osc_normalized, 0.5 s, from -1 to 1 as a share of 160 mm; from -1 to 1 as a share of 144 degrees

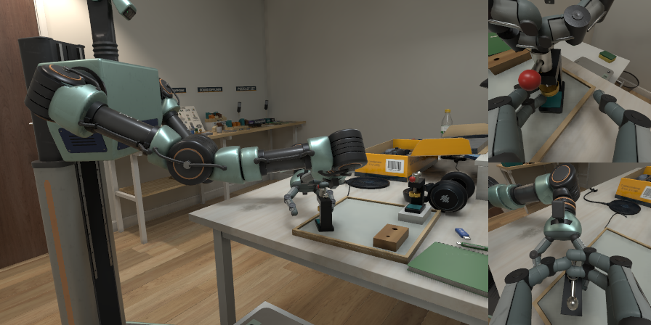R 622 8 876, -20 84 -50, 97 24 1, 0, tips 0 -6 129, 12 4 130, -12 2 128. L 599 -1 800, 13 -88 -47, -99 -14 -1, 75, tips 0 45 146, 12 -50 147, -12 -43 146. Base. Camera 587 -872 1108, -18 96 -19, 98 18 -6

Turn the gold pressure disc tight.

[0.000, 0.000, 0.000, 0.000, 0.000, 0.000, 0.99, 0.000, 0.000, 0.000, 0.000, 0.000, 0.000, 0.000, 0.000, 0.000, -0.042, 0.062, 0.000, 0.000, 0.000, 0.000, 0.05, 0.000, 0.000, 0.000, 0.000, 0.032, -0.004, 0.000, 0.000, 0.000, 0.000, 0.000, 0.000]
